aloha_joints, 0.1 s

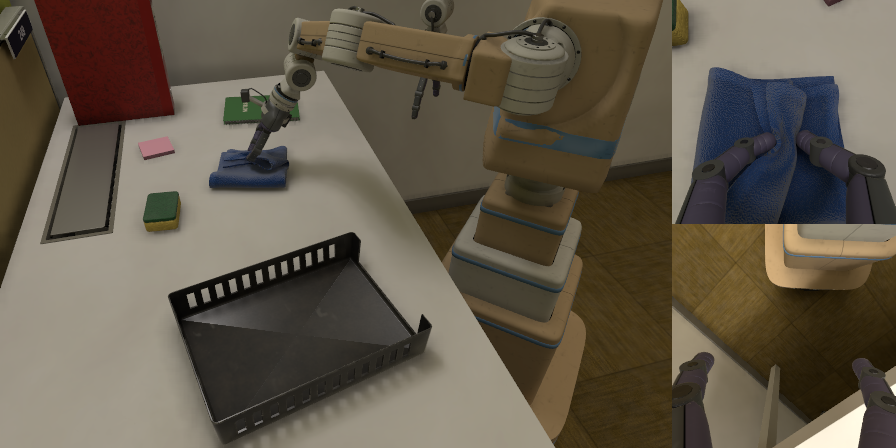R joints 99 20 -96 115 -84 4 95, 336 -155 73, 0 0 -100, 0 100 0, 126, tips 0 -74 146, 0 74 147. L joints 95 4 -118 50 -65 -13 -98, 612 243 42, 44 28 -85, 53 -85 0, 18, tips 0 19 145, 0 -15 145. Torso joints 399. Camera -76 1031 672, 39 -67 -64, -86 -50 0
[1.660, 0.067, -2.054, 0.879, -1.131, -0.225, -1.710, 0.14, 0.000, 0.019, 0.145, 0.000, -0.015, 0.145, 1.734, 0.349, -1.675, 2.004, -1.469, 0.062, 1.653, 1.00, 0.000, -0.074, 0.146, 0.000, 0.074, 0.147, 0.399]

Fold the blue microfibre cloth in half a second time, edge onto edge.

[1.661, 0.068, -2.054, 0.880, -1.131, -0.225, -1.710, 0.34, 0.000, 0.029, 0.146, 0.000, -0.029, 0.147, 1.734, 0.349, -1.675, 2.004, -1.469, 0.062, 1.653, 1.00, 0.000, -0.074, 0.146, 0.000, 0.074, 0.147, 0.399]
